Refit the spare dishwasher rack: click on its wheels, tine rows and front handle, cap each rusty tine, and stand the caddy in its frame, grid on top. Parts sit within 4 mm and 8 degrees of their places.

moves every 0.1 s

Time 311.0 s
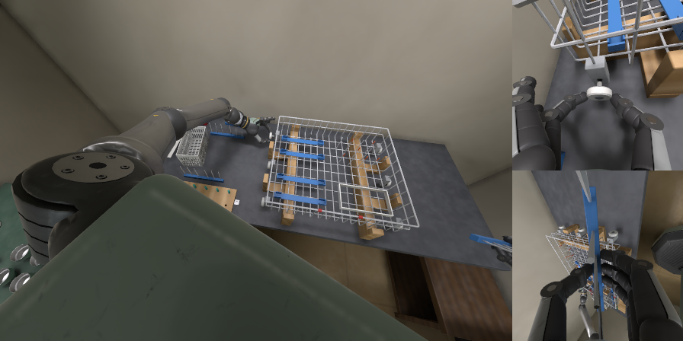C558 R651610265485576563476559423009t500485645i523512646m500512647r477512647e622550155 L515671414577563506482531407033t500528645i523409638m500478647r477409638e436587345

L502499498500501501500
L503498498
L504498498
L503499498
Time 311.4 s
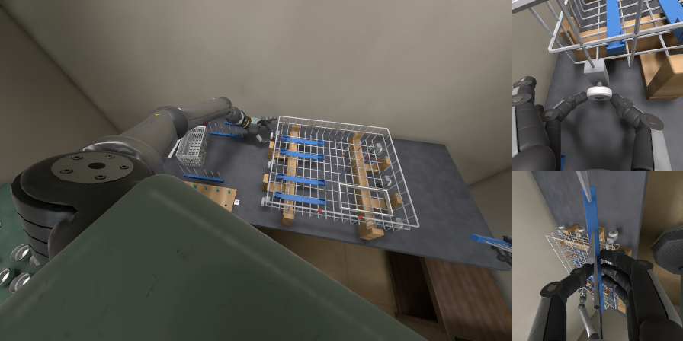C558 R651610265485576563476559423009t500485645i523512646m500512647r477512647e622550155 L517671413577564505481531407033t500528645i523409638m500478647r477409638e436587346

L503499498
L504499498
L504499498
L503499498
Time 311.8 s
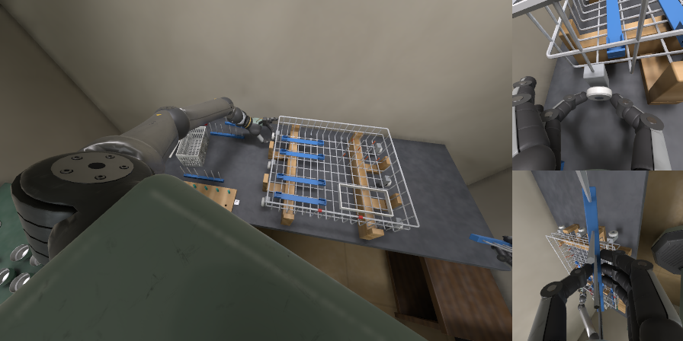C558 R651610265485576563476559423009t500485645i523512646m500512647r477512647e622550155 L519671413577564505481531407033t500528645i523409638m500478647r477409638e437587346

hold
hold
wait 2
Lt500497499m500505499
Lt500499500m500502500
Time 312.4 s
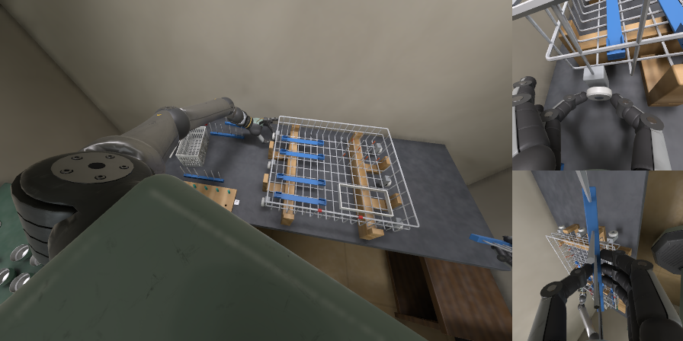C558 R651610265485576563476559423009t500485645i523512646m500512647r477512647e622550155 L519671413577564505481531407033t500528645i523409638m500478647r477409638e438587346

Lt500501500m500499500
hold
Lt500501500m500499500
Lt500502500m500499500
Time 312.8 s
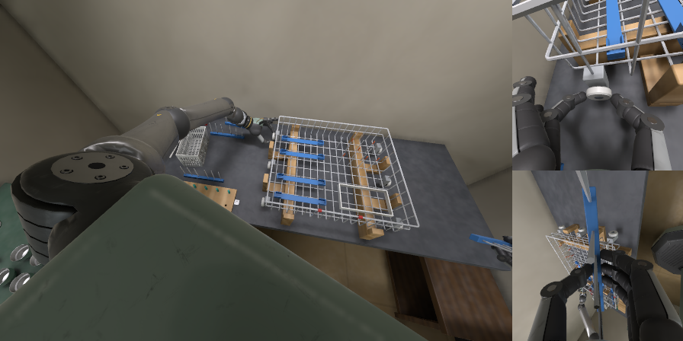C558 R651610265485576563476559423009t500485645i523512646m500512647r477512647e622550155 L519671413577564505481531407036t500529645i523409638m500476647r477409638e438587346

Lt500504500m500497500
Lt500506500i500496498m500492500r500496497
Lt500504500i500493495r500492494
Li500492494r500491493
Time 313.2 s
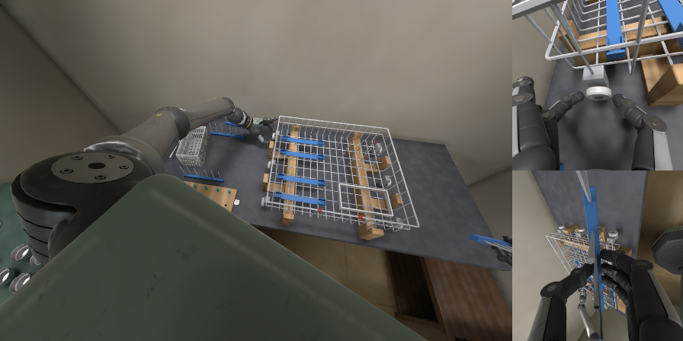C558 R651610265485576563476559423009t500485645i523512646m500512647r477512647e622550155 L519671413577564505481531407046t500533645i523404635m500470647r477407636e437587346

Li500495495r500492494
Li500497498r500495496
Lr500497497
L494499499i500496497
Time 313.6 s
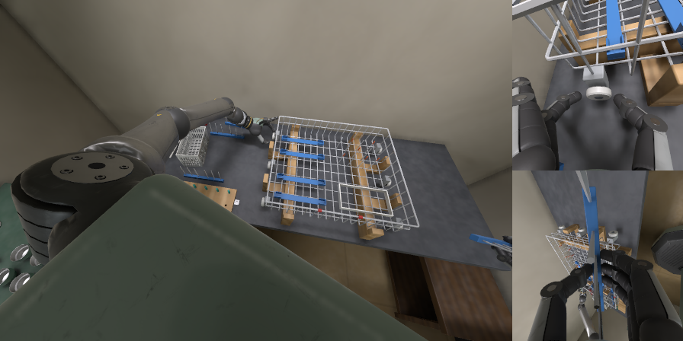C558 R651610265485576563476559423009t500485645i523512646m500512647r477512647e622550155 L519671413577564505481531407049t500534645i523402633m500468647r477399630e438587346

L490499500t500498500i500495496m500503500r500498499
L489499500t500497499m500504499
L491498500t500493499i500501500m500510498r500503502
L494498500t500499500i500499499m500501500r500500501
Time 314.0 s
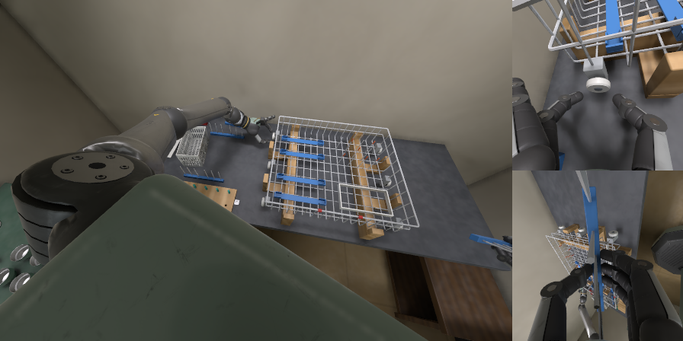C558 R651610265485576563476559423009t500485645i523512646m500512647r477512647e622550155 L515671413577564505481531407042t500532645i523399630m500472646r477398629e435587346

Lt500496499i500501500m500505499r500501501
Lt500501500i500498498m500497501r500498498
Lt500499500m500501500r500499499
Lt500496501m500504501
Lt500492500m500508500
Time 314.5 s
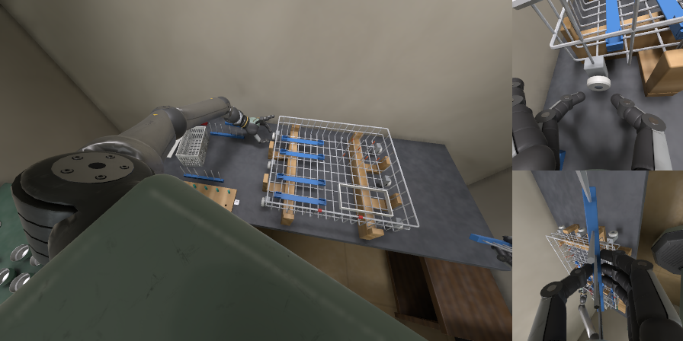C558 R651611265485576563476559423009t500485645i523512646m500512647r477512647e622550155 L515671413577564505481531407038t500529645i523398629m500474646r477398629e435587346

Lt500489500m500511500
Lt500488500m500510500
Lt500495500m500505500
Lt500495500m500504500
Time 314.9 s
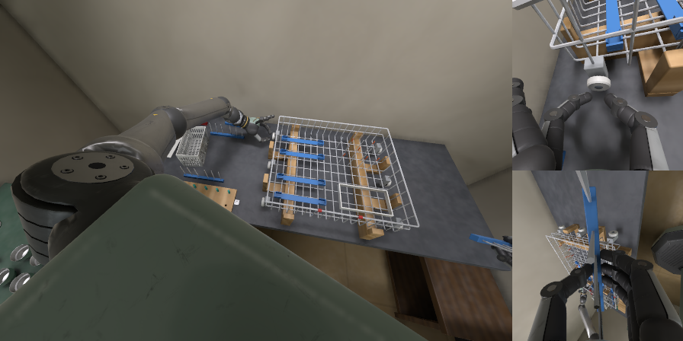C558 R651610265485576563476559423009t500485645i523512646m500512647r477512647e622550155 L515671413577564505481531407016t500518645i523398629m500485647r477398629e435587346

Lt500499499m500503499
Lt500495498i500502502m500508497r500502502
Lt500498500i500499500m500501500r500499500
Lt500499500i500500501m500502500r500500501
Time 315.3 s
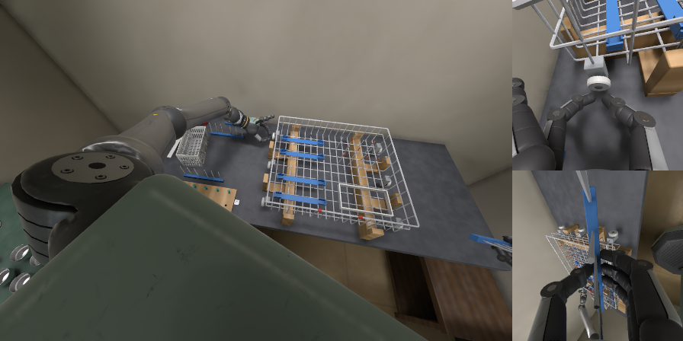C558 R651610265485576563476559423009t500485645i523512646m500512647r477512647e622550155 L515671413577564505481531407009t500515644i523398630m500489645r477398629e435587346

Lt500497499i500504503m500505498r500504504
Lt500499501i500500499m500498501r500501500
L501499499t500498500i500500499m500502500
L503499498t500501501i500495496m500496502r500497497
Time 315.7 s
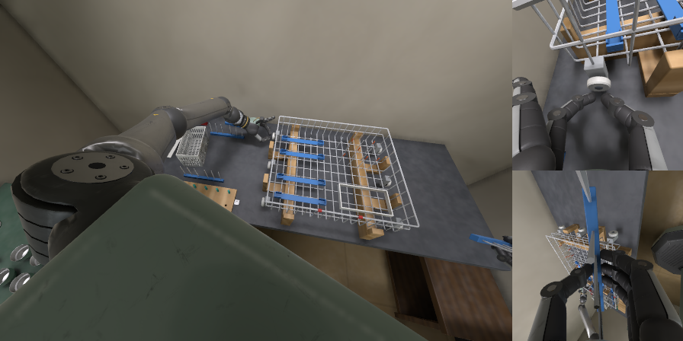C558 R651610265485576563476559423009t500485645i523512646m500512647r477512647e622550155 L515671413577564505481531407007t500514644i523402634m500490646r477402633e435587346

L505499498m500497501r500498498
L507499498
L507499498
L509498497i500498498
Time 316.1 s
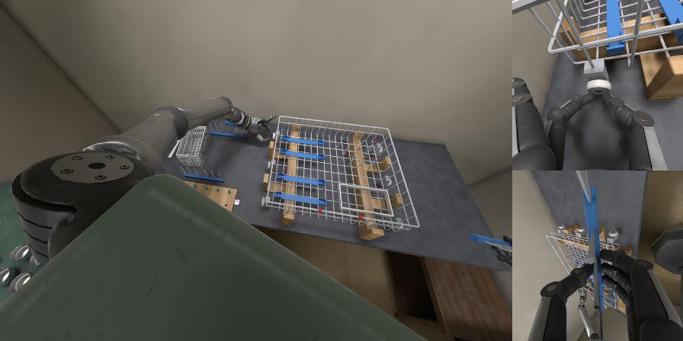C558 R651610265485576563476559423009t500485645i523512646m500512647r477512647e622550155 L517671413576564506481531407009t500515644i523399630m500488646r477403634e437587346

L512498496r500498498
L514498496m500498501
L517498495t500500501i500498498
L519498495i500497497m500497501
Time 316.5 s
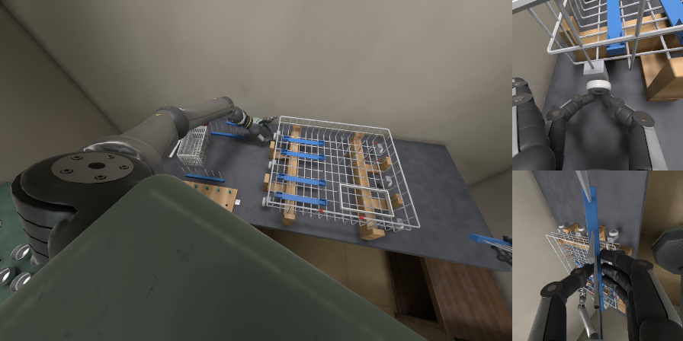C558 R652610265485576563476559423009t500485645i523512646m500512647r477512647e623550155 L519671413576565506481530407009t500514644i523400631m500488646r477404635e438587346

L522498495t500501501i500498498m500499501r500493494
L525498494t500498500i500499499m500505499r500494495
L525498494t500496499i500503503m500509497r500499499
Li500506505r500505504
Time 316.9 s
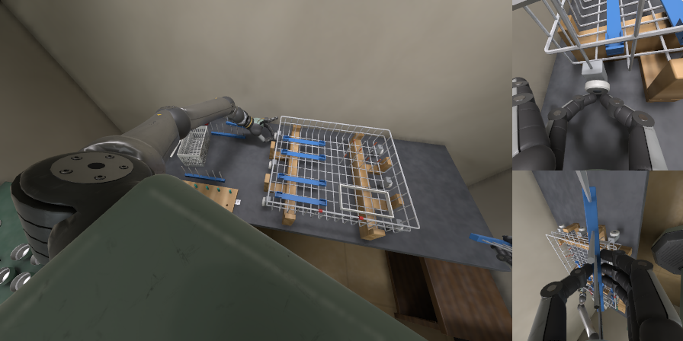C558 R652610266486576563476559423009t500485645i523512646m500512647r477512647e624550156 L520672413575566505481530406001t500512642i523401633m500493644r477402633e440587346

L524497495i500507506r500508506
Lt500503503i500495496m500493503r500496497
R501501500 L522496497t500508504i500495496m500490503
R490501505498500500500 L509495499t500513505m500486503
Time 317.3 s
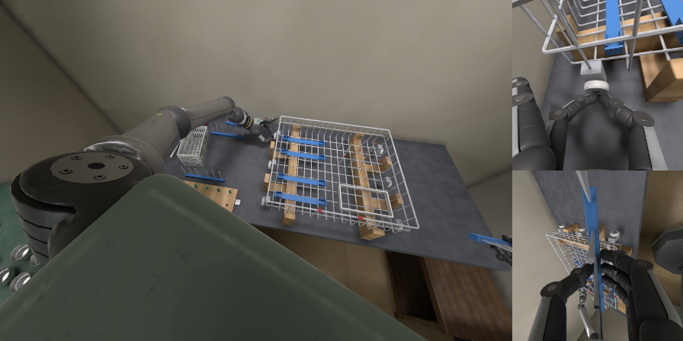C558 R651610266486576563476559423009t500485645i523512646m500512647r477512647e624550156 L519672413575566505480530407003t500512642i523401632m500492645r477403634e440587346

R477501511496500499500 L495495500t500516505i500496496m500484503
R462500518494500499500 L487490498t500516504m500484502r500496496
R450500522492500498500 L481484495503501499500t500510502m500488501r500496496
R443501525491499498500 L473478492515510502500t500501499i500496496m500497500
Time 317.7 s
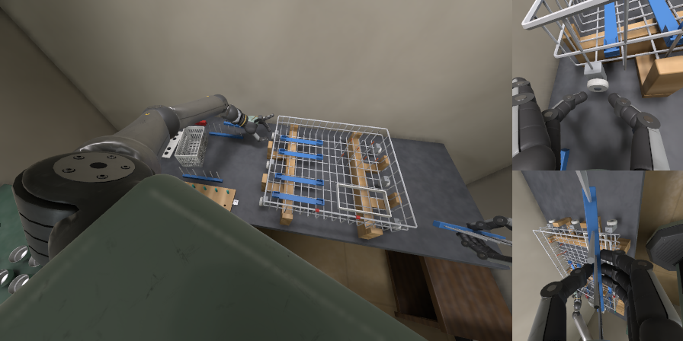C558 R632611274487583554478551417009t500485645i523512646m500512647r477512647e625549161 L511667412576564506478535409033t500526647i523401632m500475647r477402633e430586345

R441503527490499498500 L470475488527521504500t500496499i500496496m500503500r500498498
R441507529490500498500 L471472487533527505500e460472495
R443511529490500498500 L474473486533528505500t500497499m500504500e464470494
R445515527491499498500e517490572 L476472485533528506500r500495495
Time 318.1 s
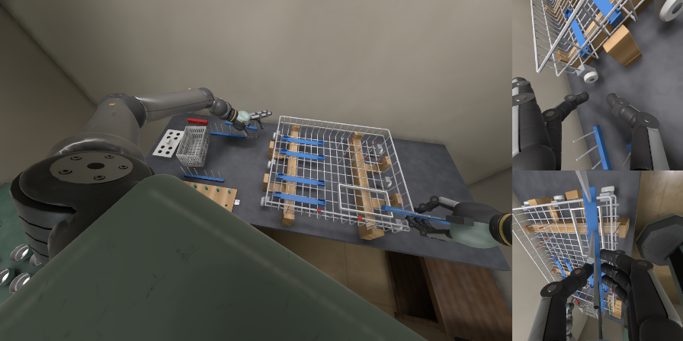C558 R608615287490591541480538410009t500485645i523512646m500512647r477512647e636547183 L500655407574567508444567451026t500522645i523401632m500479647r477403634e412574342

R445517526491499498500 L476472484533529506500
R446518525490500498500 L475470483533529506500
R445521525490500499500 L474471483532529507500
R446524525491500498500 L475472484532530507500
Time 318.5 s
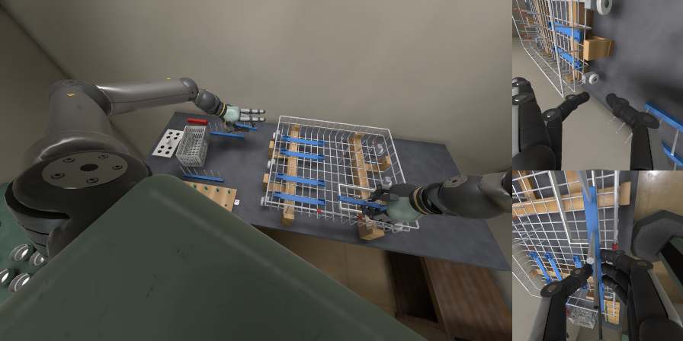C558 R585625298493596527481525405009t500485645i523512646m500512647r477512647e637544219 L489643400570570510429569515024t500522645i523401632m500480647r477402633e398563336

R446526524490500498500e474497587 L476471484532531507500
R449528523490499498500e464494582 L476472483531530507500
R450528524491499498500e458502574 L476472483531530508500
R450530522491500498500e453509567 L476471483531531508500
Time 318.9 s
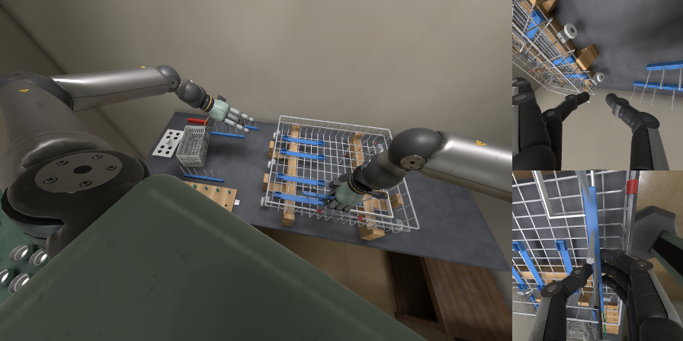C558 R563637309497599512482511402009t500485645i523512646m500512647r477512647e623543255 L479631393567573512444539573024t500522645i523401632m500480647r477402633e388554327

R452529521491500499500e448505559 L477471483530532508500
R459526519492499499500e451506547 L477471483529532508500
R467523515494499499500 L478472483528531508500
R479518508497500499500 L482477485524526507500
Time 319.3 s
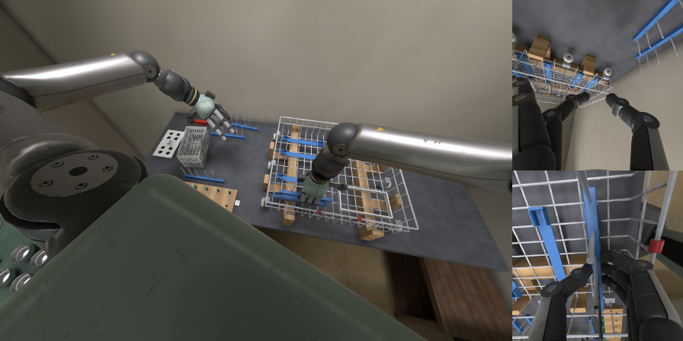C558 R547650316499600500483500402009t500485645i523512646m500512647r477512647e604548275 L469620386564576514483497598024t500522645i523401632m500480647r477402633e381548317

R489513503 L487482488518520506500
R496505501 L494489493510511503500
hold
hold
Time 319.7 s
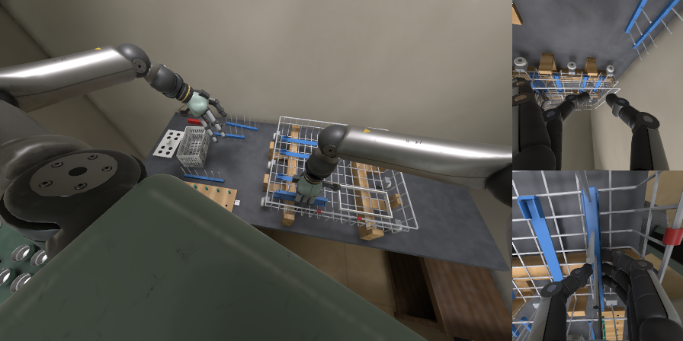C558 R545653318499600500482500402009t500485645i523512646m500512647r477512647e599551279 L466616385563577514497484599024t500522645i523401632m500480647r477402633e378546313

hold
hold
hold
R501499498
hold
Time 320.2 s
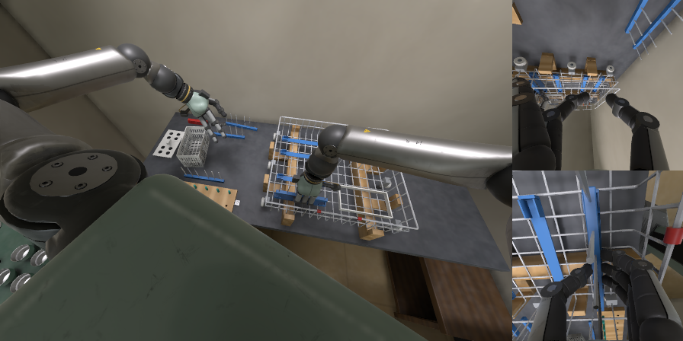C558 R545653317499600500483500402009t500485645i523512646m500512647r477512647e600551278 L466616385563577514497484599024t500522645i523401632m500480647r477402633e378546313

R501500498 L501498498
R502500498 L501498498
L501498498
R502499498
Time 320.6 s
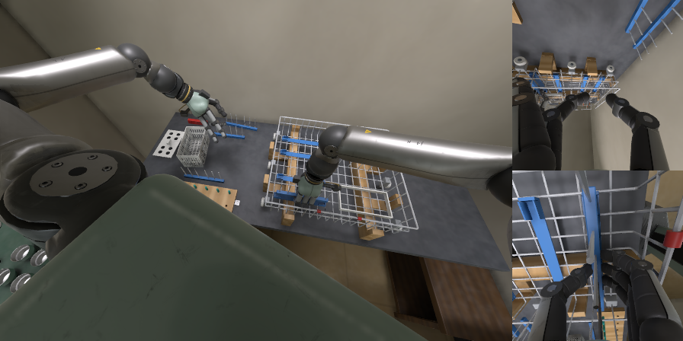C558 R546653317499600500483500402009t500485645i523512646m500512647r477512647e600551278 L466616384563577514497484599024t500522645i523401632m500480647r477402633e378546313

R501499498
hold
hold
R500501499499500500500
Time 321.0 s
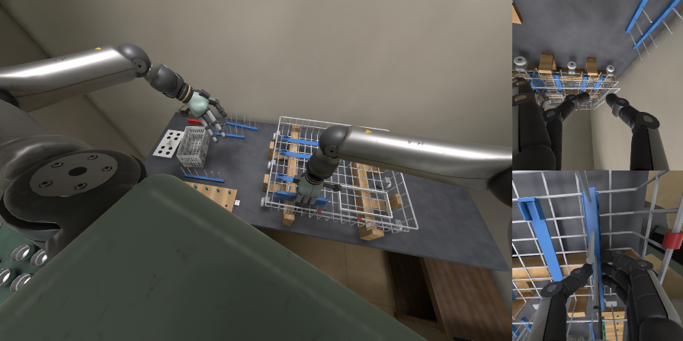C558 R546653317499600500483500402009t500485645i523512646m500512647r477512647e600551278 L466616384563577514497484599024t500522645i523401632m500480647r477402633e378546313

R500503500498500500500
R500504500498500500500
R499504500498500500500
hold
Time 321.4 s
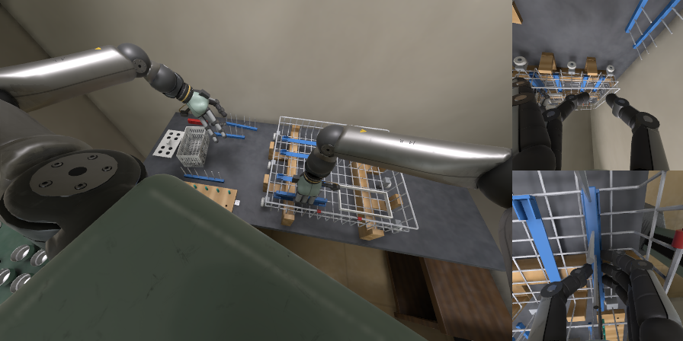C558 R545655318499600496482496402009t500485645i523512646m500512647r477512647e598552279 L466616384563577514497484599024t500522645i523401632m500480647r477402633e378546313

hold
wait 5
R500499499
Ri500494498r500493497
hold
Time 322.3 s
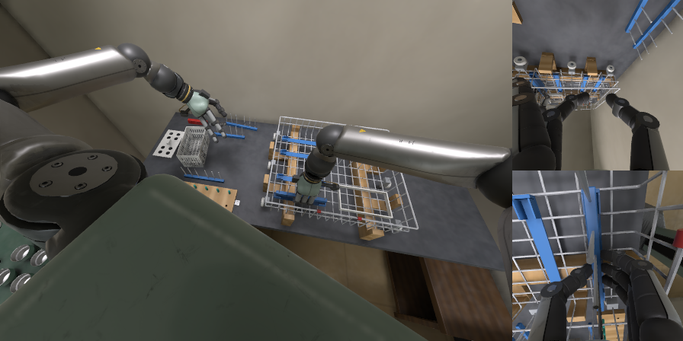C558 R545655318499600497482496402009t500485645i523512646m500512647r477512647e598553279 L466616384563577514497484599024t500522645i523401632m500480647r477402633e378546313

hold
R500501499499501500500
R500503499499501499500
R501505499
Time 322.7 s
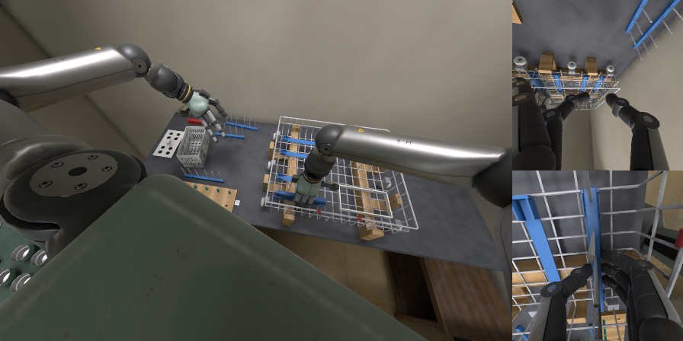C558 R545656318500600496482496402009t500485645i523512646m500512647r477511646e597553280 L466616384563577514497484599024t500522645i523401632m500480647r477402633e378546313

R501506498500500498500
R500506498
R499505499
R499503499
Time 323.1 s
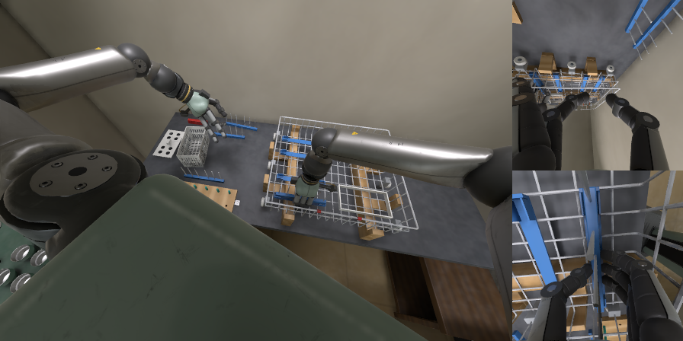C558 R545659318502600495481496402009t500485645i523512646m500512647r477511646e596555280 L466616384563577514497484599024t500522645i523401632m500480647r477402633e378546313

R498501499
R498501499500500502500
R500500499500500504500
R500499499501500503500
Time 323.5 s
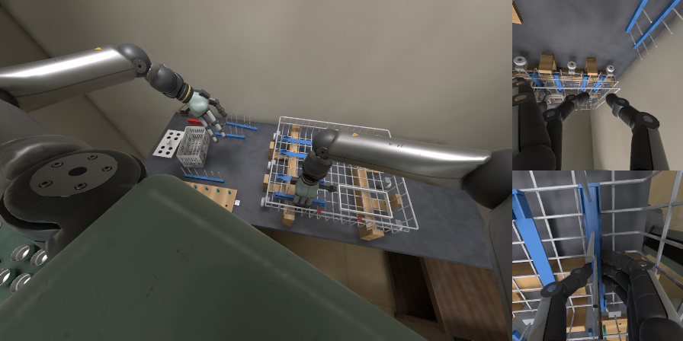C558 R545659318499600495482495402009t500485645i523512646m500512647r477512646e597556280 L466616384563577514497484599024t500522645i523401632m500480647r477402633e378546313

hold
hold
hold
hold
